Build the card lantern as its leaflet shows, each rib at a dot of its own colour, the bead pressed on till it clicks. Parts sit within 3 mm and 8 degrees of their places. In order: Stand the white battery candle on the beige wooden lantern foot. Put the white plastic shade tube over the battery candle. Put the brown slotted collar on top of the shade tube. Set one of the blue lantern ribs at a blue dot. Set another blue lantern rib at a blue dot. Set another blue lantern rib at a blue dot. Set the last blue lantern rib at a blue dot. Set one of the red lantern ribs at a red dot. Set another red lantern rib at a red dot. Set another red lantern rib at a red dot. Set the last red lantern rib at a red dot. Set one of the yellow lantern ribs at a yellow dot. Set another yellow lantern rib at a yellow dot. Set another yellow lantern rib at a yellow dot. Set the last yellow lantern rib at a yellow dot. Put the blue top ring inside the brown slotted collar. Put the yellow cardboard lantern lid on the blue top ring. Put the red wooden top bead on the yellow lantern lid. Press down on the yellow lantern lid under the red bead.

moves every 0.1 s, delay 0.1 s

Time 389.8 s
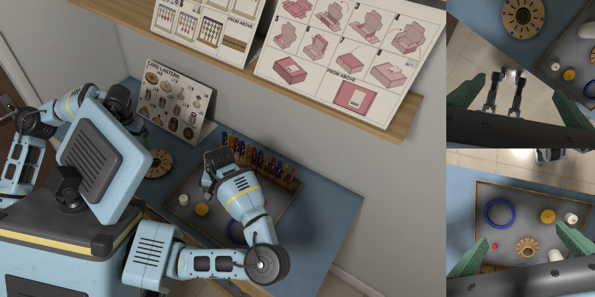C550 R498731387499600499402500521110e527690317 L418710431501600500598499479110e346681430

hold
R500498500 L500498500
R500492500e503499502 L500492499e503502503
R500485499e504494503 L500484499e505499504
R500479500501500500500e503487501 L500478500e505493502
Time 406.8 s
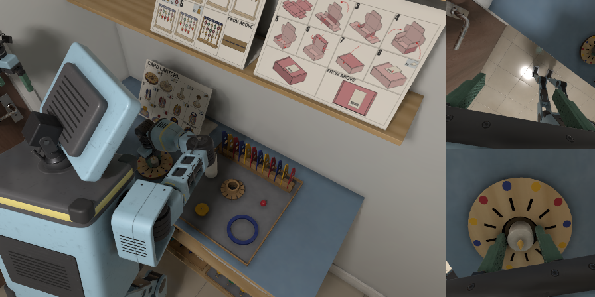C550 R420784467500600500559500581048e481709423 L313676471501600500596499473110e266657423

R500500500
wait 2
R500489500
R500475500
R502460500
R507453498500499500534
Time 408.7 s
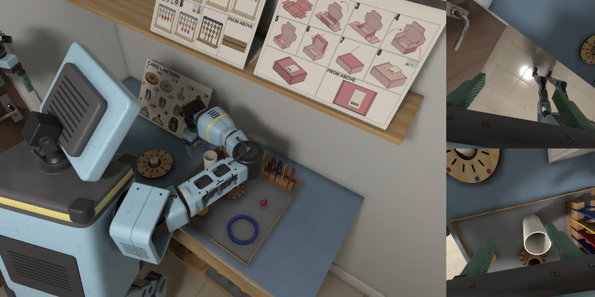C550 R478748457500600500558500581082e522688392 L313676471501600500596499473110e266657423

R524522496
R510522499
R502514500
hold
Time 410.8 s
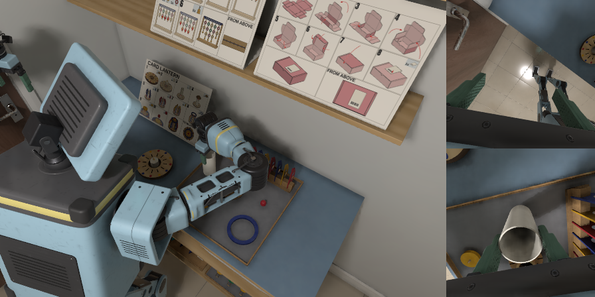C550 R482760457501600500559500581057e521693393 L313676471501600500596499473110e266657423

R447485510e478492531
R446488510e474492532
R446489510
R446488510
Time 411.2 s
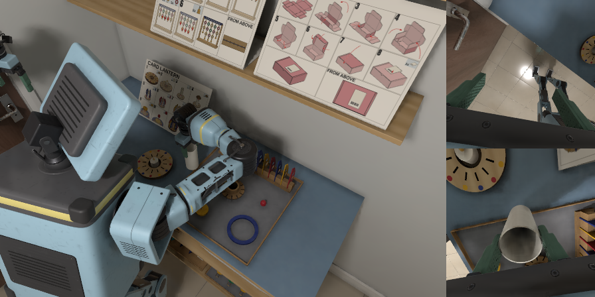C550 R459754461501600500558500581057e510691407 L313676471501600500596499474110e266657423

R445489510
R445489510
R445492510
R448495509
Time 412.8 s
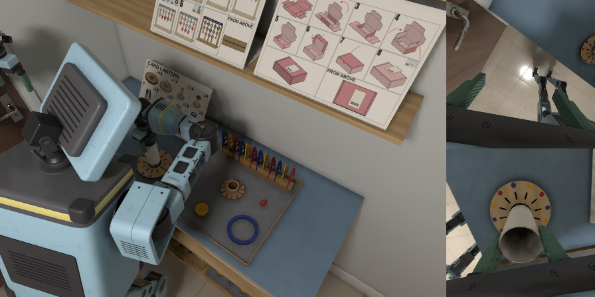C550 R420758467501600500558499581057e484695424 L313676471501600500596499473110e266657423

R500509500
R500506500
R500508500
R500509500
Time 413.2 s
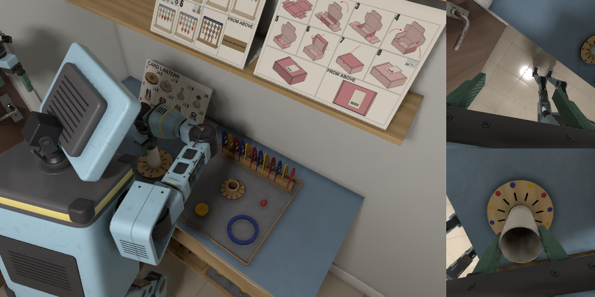C550 R420762467501600500558499581057e483697424 L313676471501600500596499473110e266657423

R500508500
R500505500
hold
hold
R500501500500500500511
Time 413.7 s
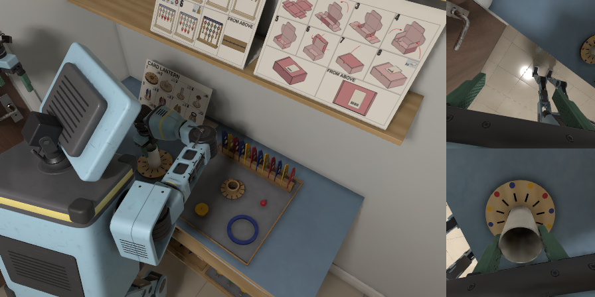C550 R420764467501600500558499581057e483698424 L313676471501600500596499473110e266657423

hold
hold
hold
hold
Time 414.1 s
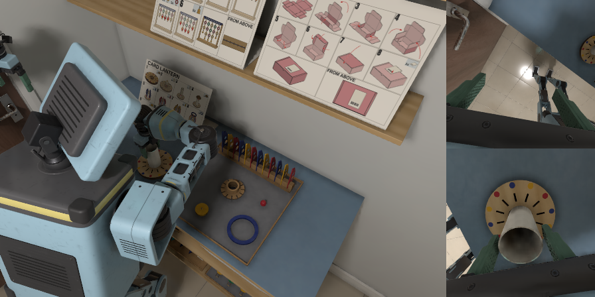C550 R420764467501600500558499581068e483698424 L313676471501600500596499473110e266657423

hold
R500490500e501491501
R500478500
R501464500
R505457498500500500512
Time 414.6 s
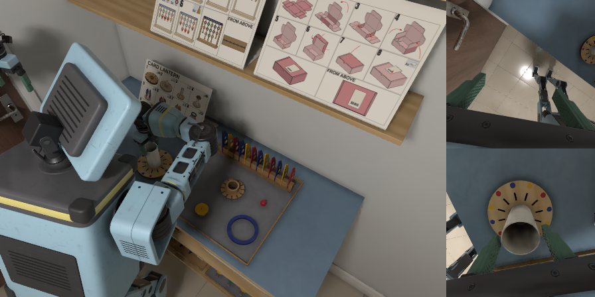C550 R421756467501600500558499581068e484693424 L313676471501600500596499473110e266657423

R520466491
R537483485
R546499482
R547509481
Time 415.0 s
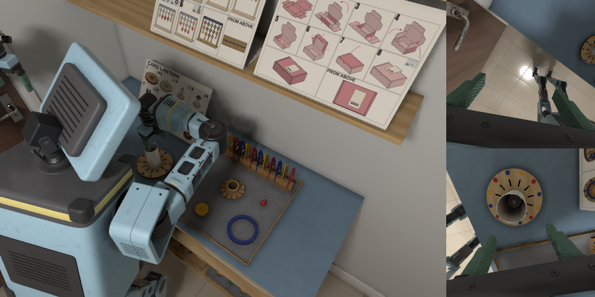C550 R434747462501600501558499581080e497688417 L313676471501600500596499473110e266657423

R546514481
R546514482500500500500
R547514482e534503466
R547514481e531502465
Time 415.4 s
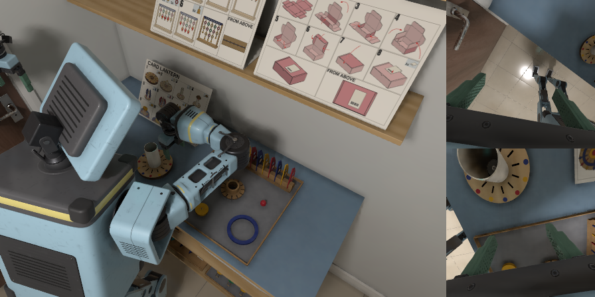C550 R454753454500600500558499581080e513691404 L313676471501600500596499473110e266657423

R547513481e528503464
R547514481e526504463
R547513482
R547514482
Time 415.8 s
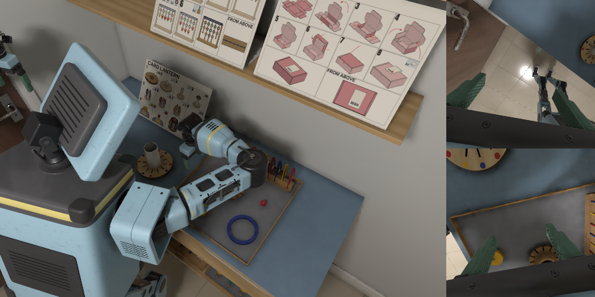C550 R475759446500600500558500581080e525692387 L313676471501600500596499473110e266657423

R547513482
R547513481
R547513481
R546514481
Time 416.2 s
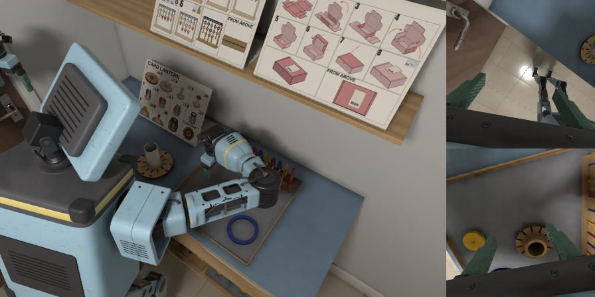C550 R496764438500600500558500581080e532694371 L313676471501600500596499473110e266657423

R541519484e506501474
R535525487e504502481
R522526492
R509522496
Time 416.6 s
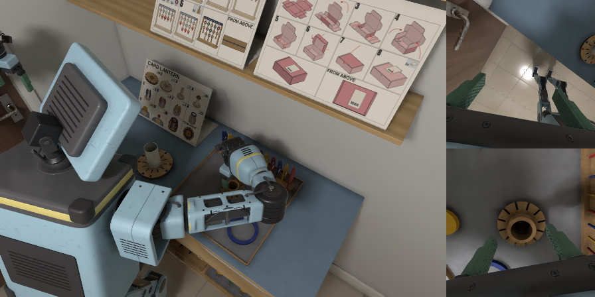C550 R510774432500600500558500581080e534696362 L313676471501600500596499473110e266657423

R502511499
R500504500
hold
hold
R498507500
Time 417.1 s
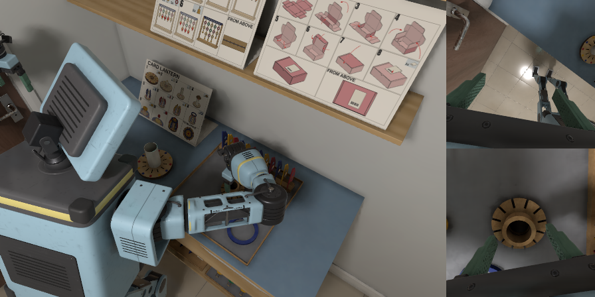C550 R511777432500600500558500581080e534697363 L313676471501600500596499473110e266657423

R497514499500500500485
R498516499
R499513500
R500508500
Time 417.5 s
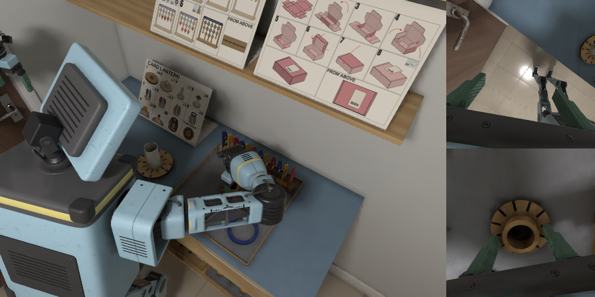C550 R510783432500600500558500581065e533699364 L313676471501600500596499473110e266657423

hold
hold
R500500500500500500487
hold
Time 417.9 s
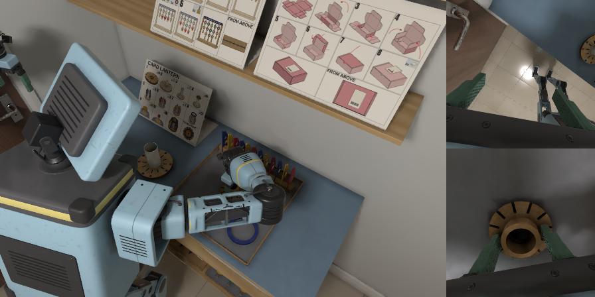C550 R510784432500600500558500581060e533699364 L313676471501600500596499473110e266657423

hold
hold
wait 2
R495490502
R487481505
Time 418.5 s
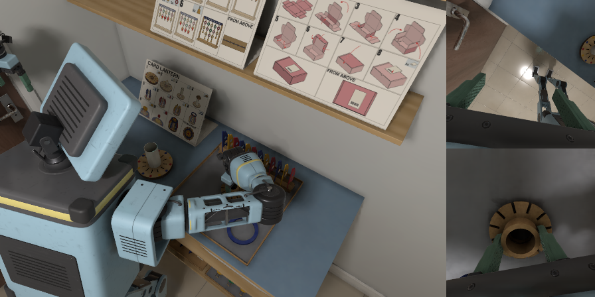C550 R510784432500600500558500581054e533699364 L313676471501600500596499473110e266657423

R472476511
R459477515
R453477518e491494532
R451479518
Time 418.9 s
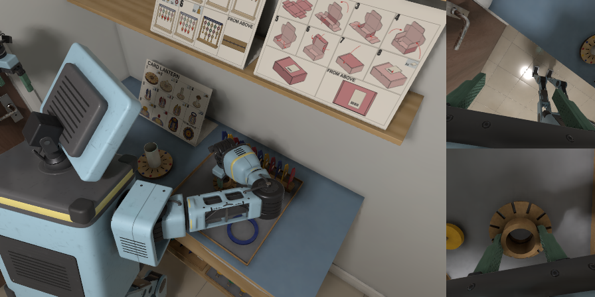C550 R496774437500600500558500581054e531697373 L313676471501600500596499473110e266657423

R451478518
R451479518
R451478519
R452479518e478492539
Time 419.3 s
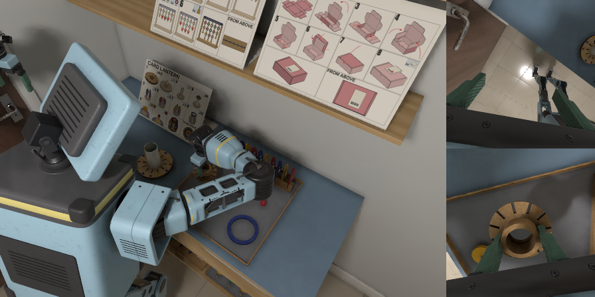C550 R475764445500600500558500581054e524695389 L313676471501600500596499473110e266657423

R452479518
R452479518
R451478518
R451480518
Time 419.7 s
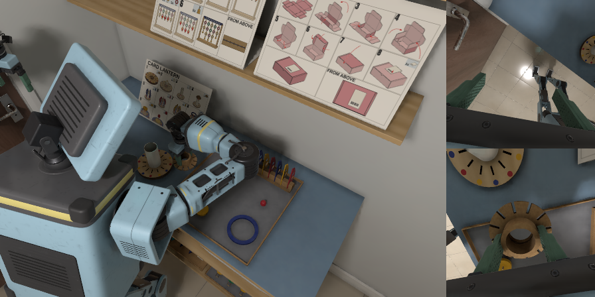C550 R454755452501600500559499581054e512692405 L313676471501600500596499473110e266657423

R450485518
R452490518
R461496514
R474500510
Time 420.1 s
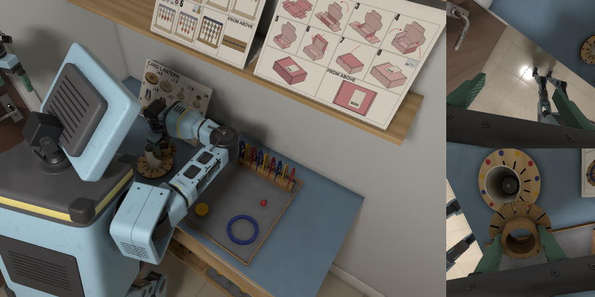C550 R433749460501600500558499581054e496690418 L313676471501600500596499473110e266657423

R487501505
hold
hold
hold
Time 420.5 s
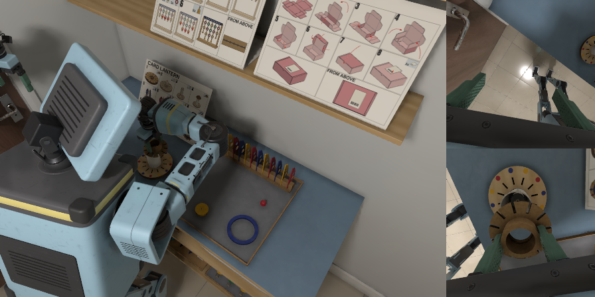C550 R428749462501600500559499581054e493690420 L313676471501600500596499473110e266657423

R494501505
R487502510e485498508
R483503513
R483503513
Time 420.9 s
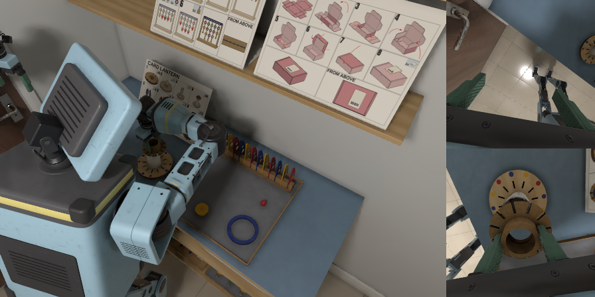C550 R424750465501600500558499581054e488690423 L313676471501600500596499473110e266657423

R489504508
R496504503
R500506500
R500508500
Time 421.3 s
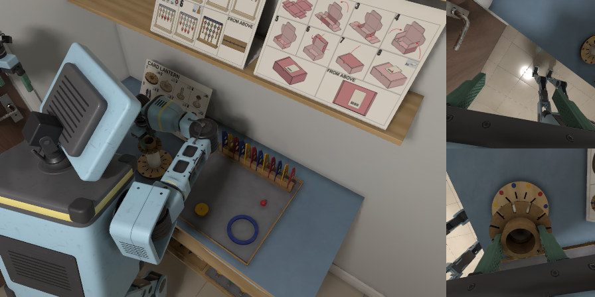C550 R420751467501600500559499581054e484691424 L313676471501600500596499473110e266657423

R500508500
R500505500
R500502500
hold
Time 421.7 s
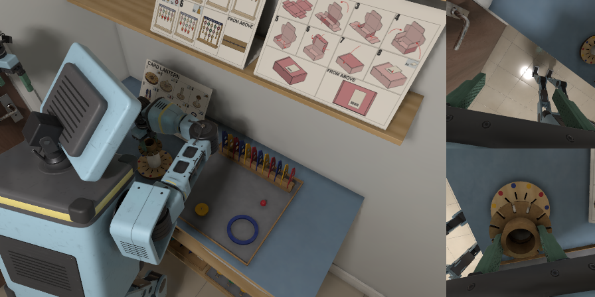C550 R420754467501600501558499581054e484692424 L313676471501600500596499473110e266657423

hold
R500502500499500500511
hold
hold
hold
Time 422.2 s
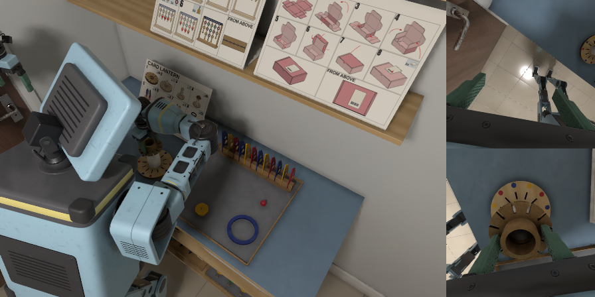C550 R420754467501600500558500581065e484693424 L313676471501600500596499473110e266657423

hold
hold
R500489500
R500476499
R502463499
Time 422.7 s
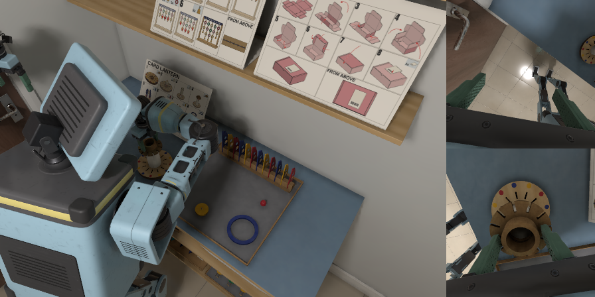C550 R420749467501600500559500581065e484690424 L313676471501600500596499473110e266657423

R507459498500502500460
R525472496500508500460
R544490493500514500460
R554500491500516500469
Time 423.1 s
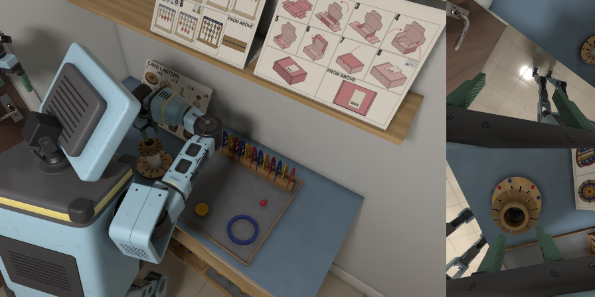C550 R431738466501600500567499574034e493685420 L313676471501600500596499473110e266657423

R554500490500516500500
R553501490500516500500e536498472
R553501491500517500500
R553501491500517500500
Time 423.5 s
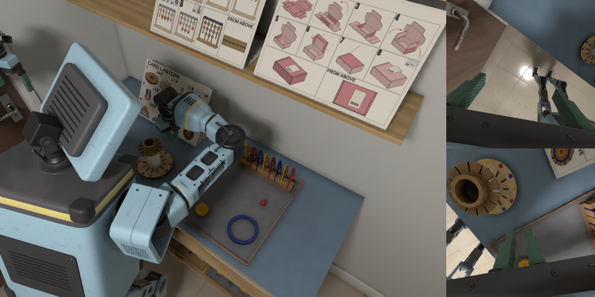C550 R454738462500600501584499555018e510684407 L313676471501600500596499473110e266657423

R553501491500516500500
R553501491500516500500
R553501491499516500500
R553501490499516500500
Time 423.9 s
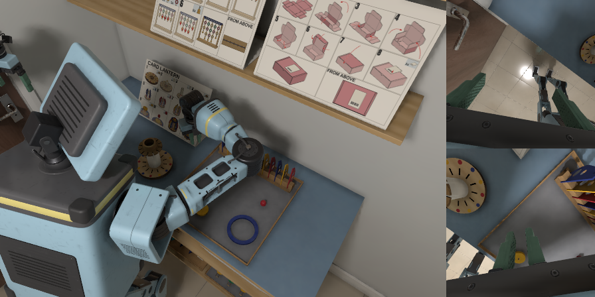C550 R477738458500600500594500533018e521686394 L313676471501600500596499473110e266657423

R553500490500517499500e517498471
R553501491500517499500e515498472
R552501491500516500500e513500473
R553501490500516500500e511501475
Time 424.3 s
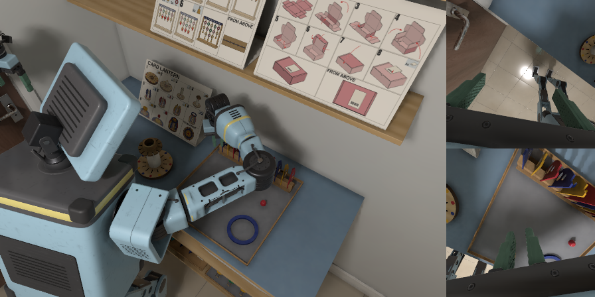C550 R500739454500600500600500508018e528686382 L313676471501600500596499473110e266657423

R553500491500516500500
R552501491500516500500
R552501490500516500500
R553500490500517500500
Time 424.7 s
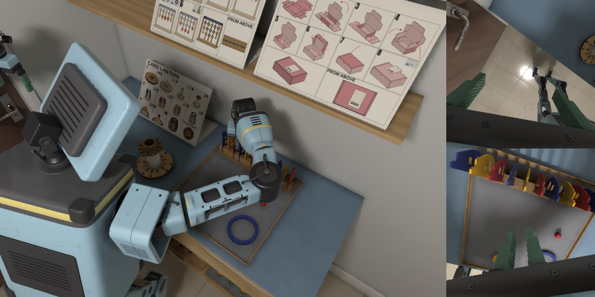C550 R523739450500600500599500484018e531686373 L313676471501600500596499473110e266657423

R553501491500517500500
R552501491500516500500
R552502491500516499500
R549508491500517499500
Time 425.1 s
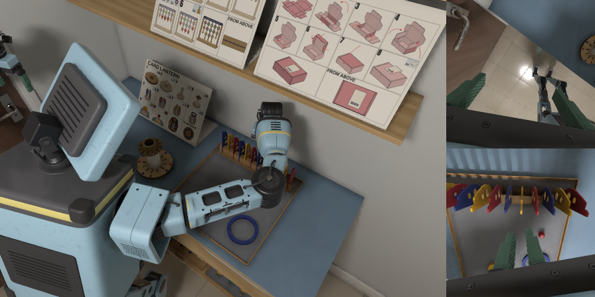C550 R547739447500600500591500459018e532687370 L313676471501600500596499473110e266657423

R543514492500516500500
R528519495500513500500e499503505
R513520499500509499500
R504512501500504499500
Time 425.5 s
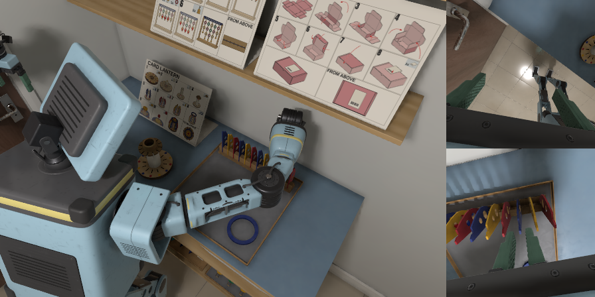C550 R560747444500600500582500442018e532689372 L313676471501600500596499473110e266657423

R500505500
hold
hold
R498507502
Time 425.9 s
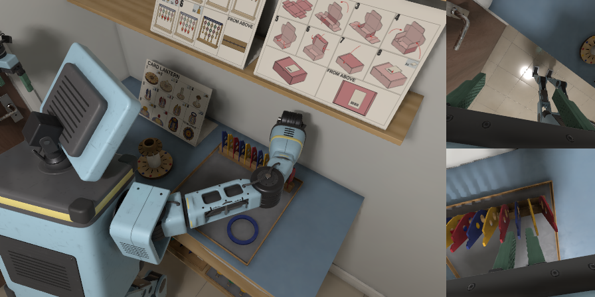C550 R560748444500600500581500441018e532689372 L313676471501600500596499473110e266657423

R497513503499500499500
R498517503
R499516501
R500510500
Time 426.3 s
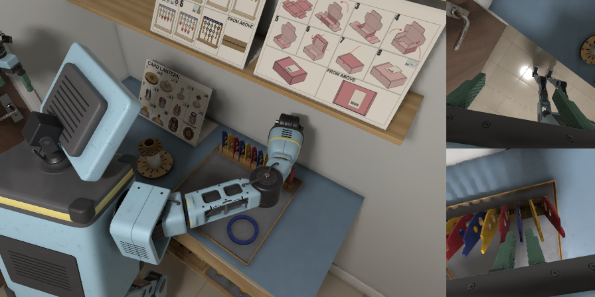C550 R559754445501600499581499442018e531692374 L313676471501600500596499473110e266657423

hold
hold
R500500500500500500482
R500500500
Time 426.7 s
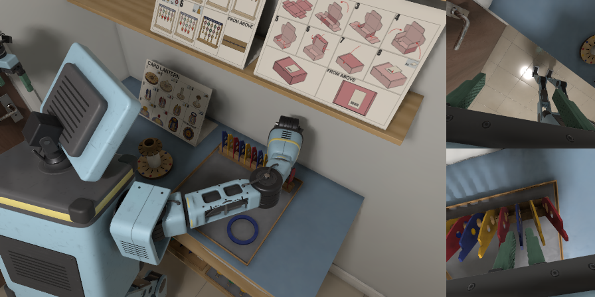C550 R559755445501600499581499442016e531692374 L313676471501600500596499473110e266657423

hold
hold
hold
hold
R500488500
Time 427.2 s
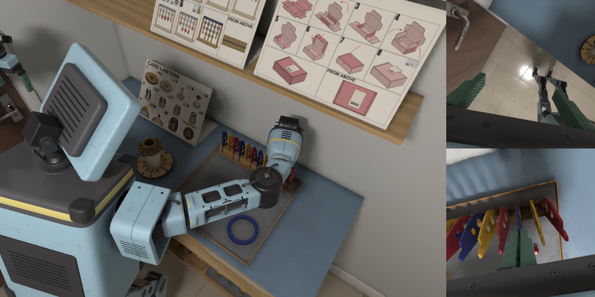C550 R559755445501600499581499442003e531692374 L313676471501600500596499473110e266657423

R499476499
R496464496
R491459489
R482471476
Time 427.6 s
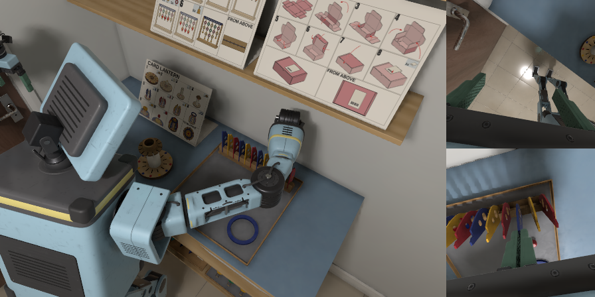C550 R557741443501600499581499441003e532687370 L313676471501600500596499473110e266657423

R473490465500499500500
R465499465500494500500
R459500474500487501500
R454501487499479501500
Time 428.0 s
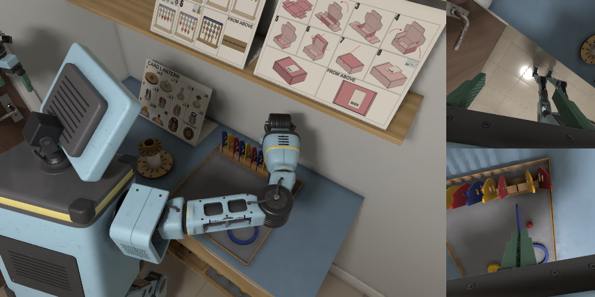C550 R543738429502600500586498449003e535687352 L313676471501600500596499473110e266657423

R450501497499472501500
R448501501499469501500e500497503
R448501502499469501500e499496509
R448500502500469501500e499498512
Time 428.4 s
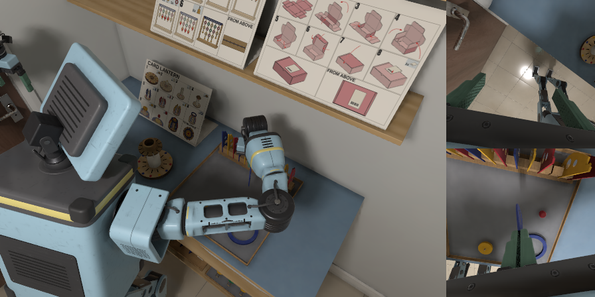C550 R521738429501600499600499491003e535687353 L313676471501600500596499474110e266657423

R448501502500469501500e499499514
R449502502499469500500e498499520
R449499503500469500500
R449500502500469501500
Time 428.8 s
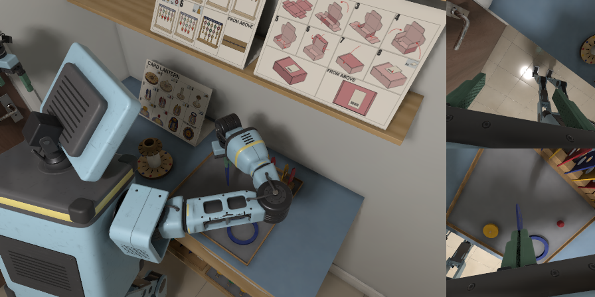C550 R499738429502600500593499538003e534686361 L313676471501600500596499473110e266657423

R449501502500469501500
R449500502500469501500
R449500502500469500500e489496536
R449500502500470500500e486495538
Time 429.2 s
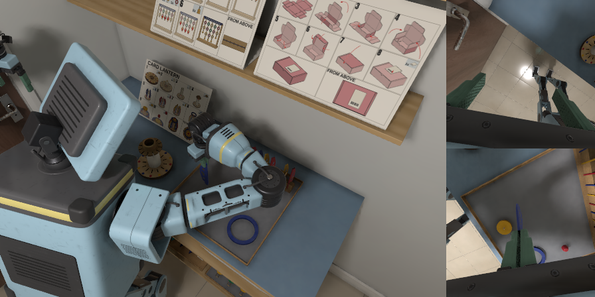C550 R476739430501600500565500576003e531685374 L313676471501600500596499473110e266657423

R448500502500469500500e483497541
R449500502500469501500e480498541
R449501502500470501500
R449499502500470501500
